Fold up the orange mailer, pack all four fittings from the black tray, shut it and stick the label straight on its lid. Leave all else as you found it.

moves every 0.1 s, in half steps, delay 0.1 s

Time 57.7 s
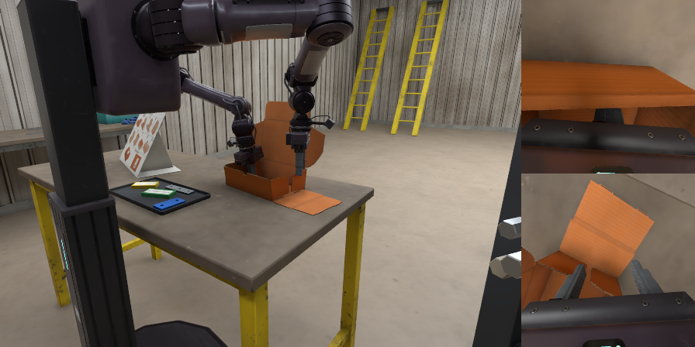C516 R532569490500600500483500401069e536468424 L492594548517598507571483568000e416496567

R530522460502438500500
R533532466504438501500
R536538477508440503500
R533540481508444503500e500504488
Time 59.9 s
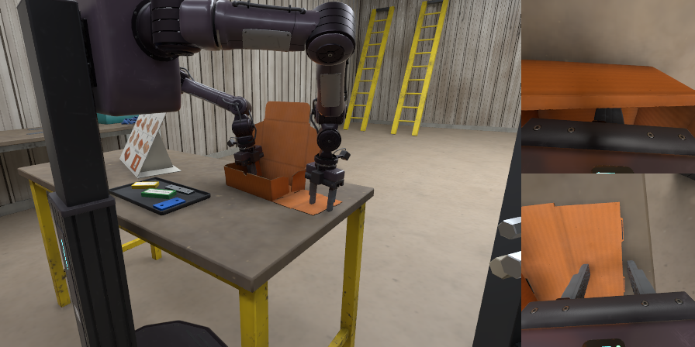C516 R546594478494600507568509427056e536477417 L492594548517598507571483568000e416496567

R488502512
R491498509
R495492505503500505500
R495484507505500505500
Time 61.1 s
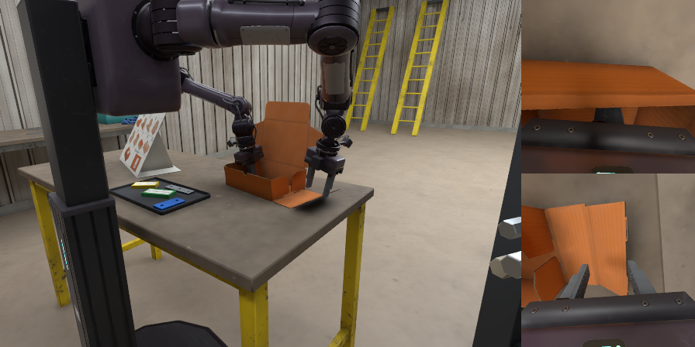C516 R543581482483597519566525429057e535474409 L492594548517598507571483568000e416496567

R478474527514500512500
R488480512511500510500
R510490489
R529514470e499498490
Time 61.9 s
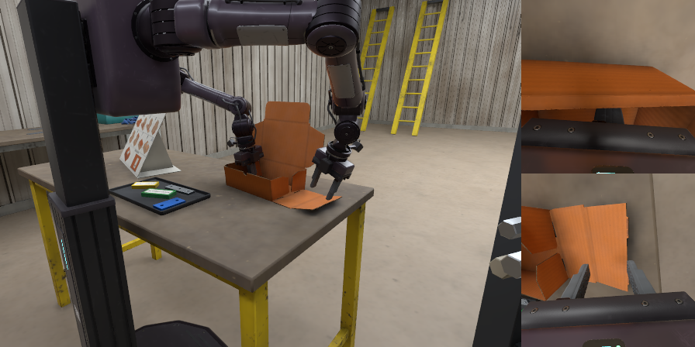C516 R546584478474593528563538432056e534476405 L492594548517598507571483568000e416496568

R483522520
R481494521502500500500
R484470516504500503500
R486458514505500505500
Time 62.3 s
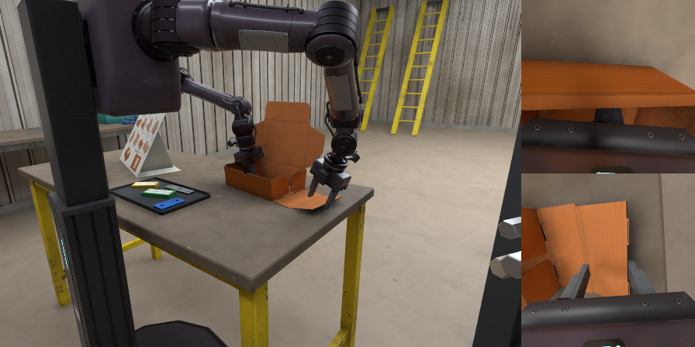C516 R544590481474592528563538432056e534479408 L492594548517598507571483568000e416496568

R485458518507500507500
R483462522509500509500
R480466523511500510500
R478470523514500512500
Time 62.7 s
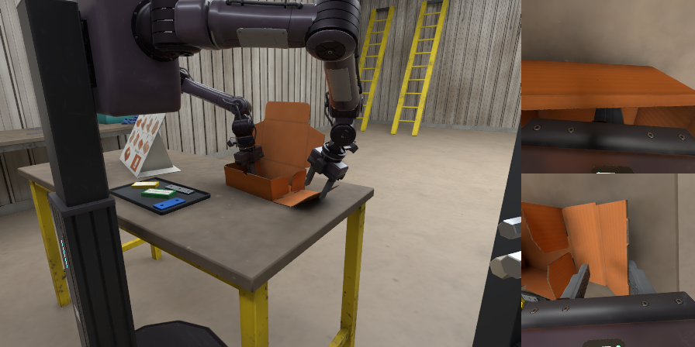C516 R541581484470589533561545434056e534476405 L492594548517598507571483568000e416496567

R478476523514500512500
R481492519511500508500
R483516518508504501500
R486522516505506493500
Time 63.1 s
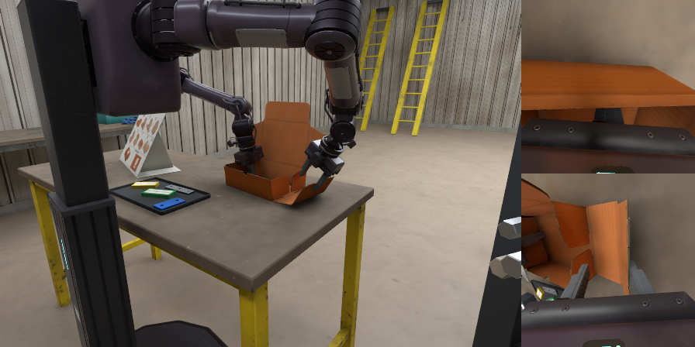C516 R537577488463583541557555439056e533477402 L492594548517598507571483568000e416496568

R484508516504508486500
R483490518501508482500
R483478520497508477500
R478470525499508480500e501484496
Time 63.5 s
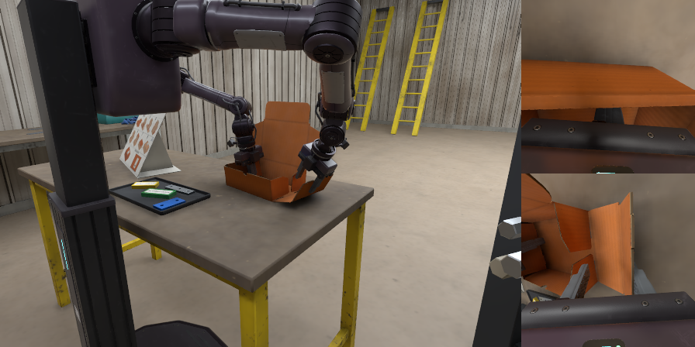C516 R534578491474586545558551437057e532478399 L492594548517598507571483568000e416496568

R476466529500506484500
R471466532500504488500
R468466538
R464470541498500498500
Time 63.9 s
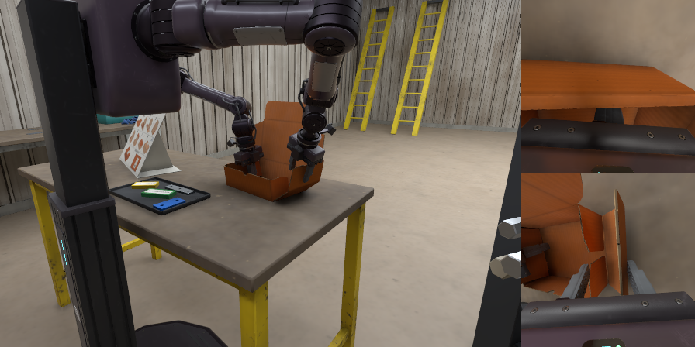C516 R529571496487589545562542434056e533475399 L492594548517598507571483568000e416497568

R461478545495500495500
R459488546491500493500
R458494548491500491500
R459502546489500490500
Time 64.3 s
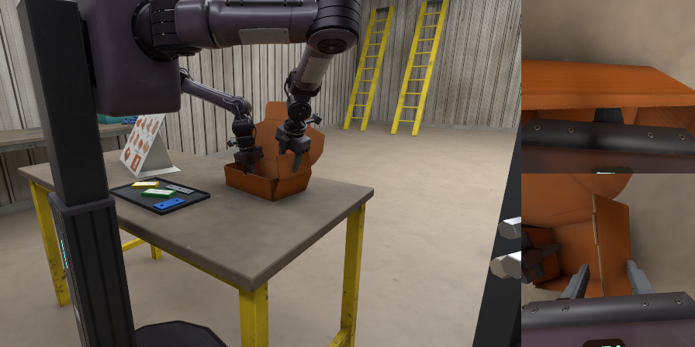C516 R521566505491591541563537432056e535474409 L492594548517598507571483568000e416496568

R461510543489500490500
R464518539489500490500e500496585
R464524539488500488500e494500592
R471530534486500486500
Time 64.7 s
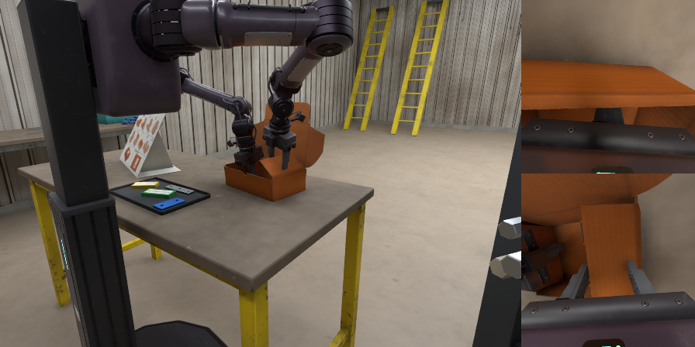C516 R513568513498594533566526429057e536473425 L492594548517598507571483568000e416496567

R481538521486500488500
R491540509487500490500
R498542502491500493500
R500554498494500497500
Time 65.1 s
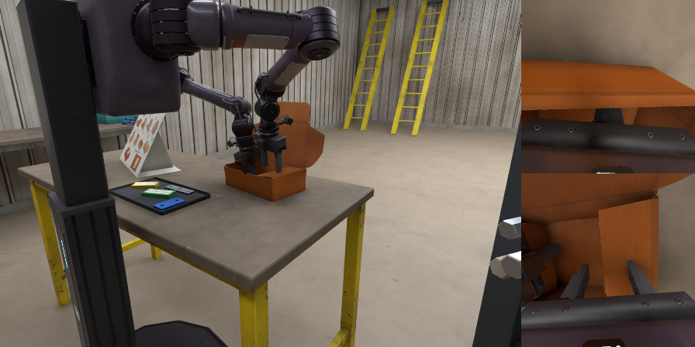C516 R510573518508597523567511427056e533474442 L492594548517598507571483568000e417496567

R505566495498500500500
R503504505500500500500 L503504505500500500500
R503502505501500504500
R503504507505500505500 L501504504
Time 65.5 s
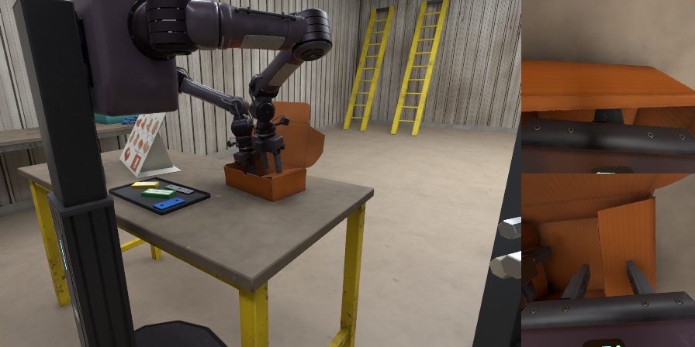C516 R510574517515597517568502427056e531474447 L492594548518598507571482568000e417497567

hold
R497498495
hold
hold
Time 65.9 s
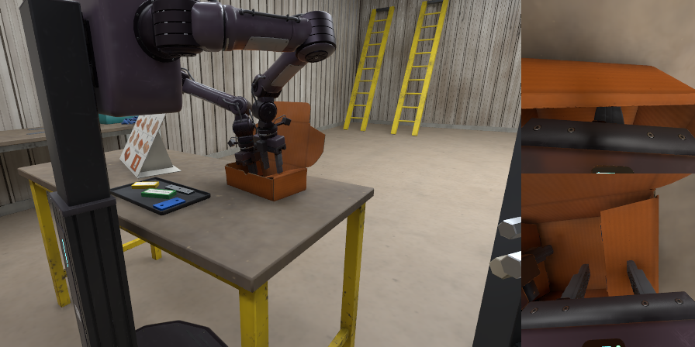C516 R511575519513597519568505427056e531475446 L493594550518598508571482568000e416496568

hold
hold
hold
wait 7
R496502497501500504500 L494514499498502502500
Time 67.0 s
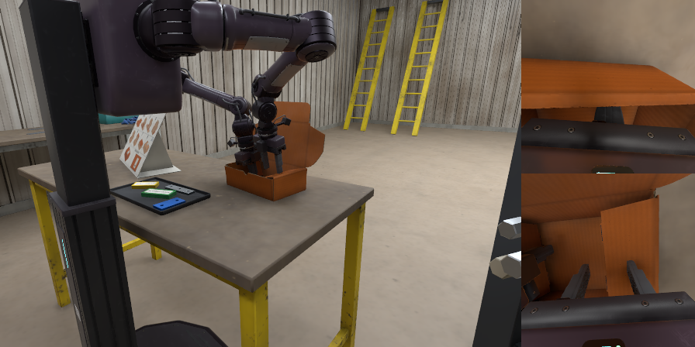C516 R511575519513597519568505427056e532475446 L493594549518598508571482568000e416496568

R494504499503500507500 L494522501498504502500
R494504501505500509500 L492524501
R496508501503500508500
R498514502
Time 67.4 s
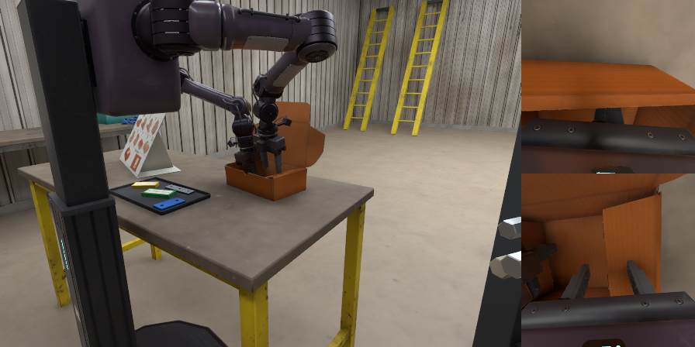C516 R510575519509597522568510427056e532475444 L493594549518598507571482568000e416496568

R498518502498500500500
R500520500
R500522500496500497500
R503522496
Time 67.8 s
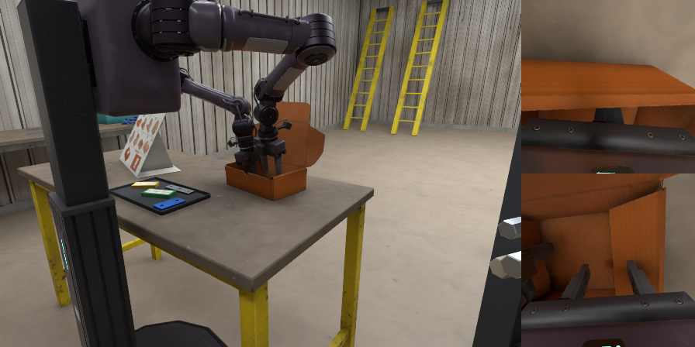C516 R510578519509597521568509427056e532477444 L493594549518598507571482568000e416496568

R505522495498500500500
R507522495498502500500
R505520495
R503514494498500500500
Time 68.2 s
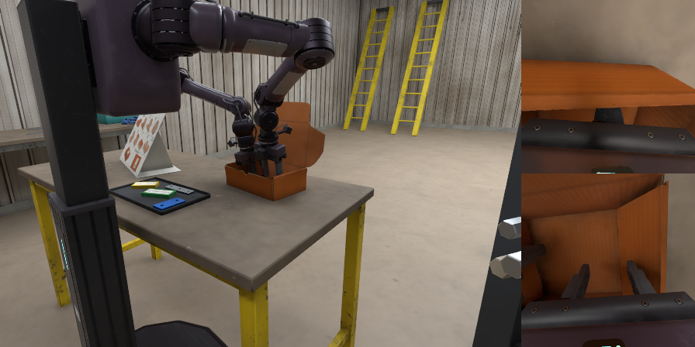C516 R510582518510598519567507427055e531479446 L493594549518598507571482568000e416496568

R503508496
hold
R502504498500500500500
R502504498500502500460
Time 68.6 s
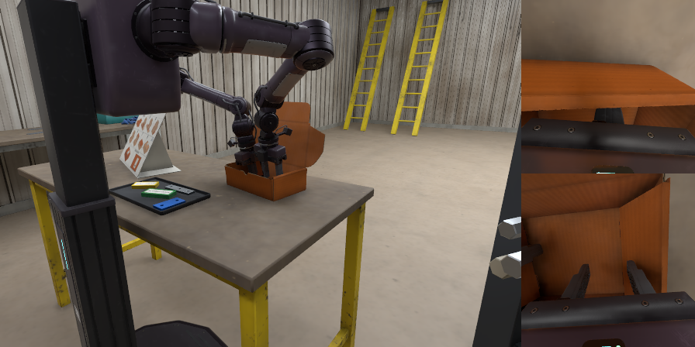C516 R511583518511598519568507427055e531479446 L493594549518598507571482568000e416496568

R506506499502514502460
R508508499504530503460
R512512500504548503500
R516514500505560505500e495520503
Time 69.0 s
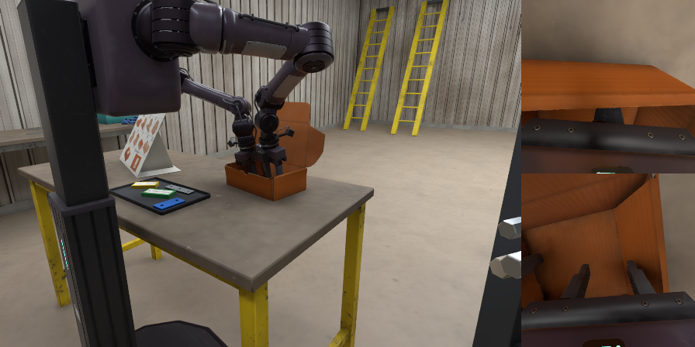C516 R512584518512597519555509417055e531481445 L493594549518598507571482568000e416496568

R516514500507564507460e496520501
R518512503507566505466
R516512502507566505500
R516512504507566505500
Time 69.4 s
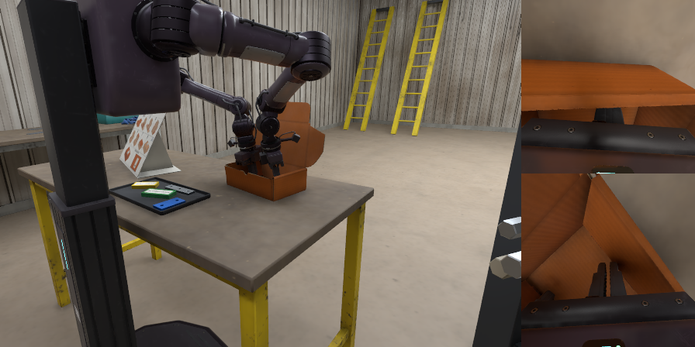C516 R515587518517597516510515402000e530485446 L493594549518598507571482568000e416496568

R516514502505566505500
R516512502505566505500
R516512502507564505500
R514512502507562505500e491518509
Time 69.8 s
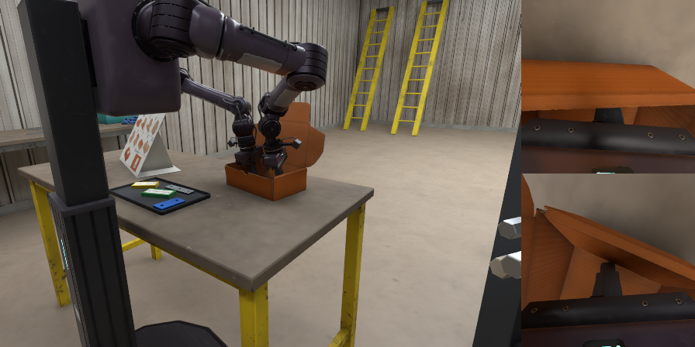C516 R519589519520597512460519410000e528491447 L493594549518598507571482568000e416496568

R512512500505554505500 L494514501505500507500
R510510501504542503500 L494504501510500514500
R507508497499524504500 L492496503516502516500
R505502491495508505500 L491490505516502514500
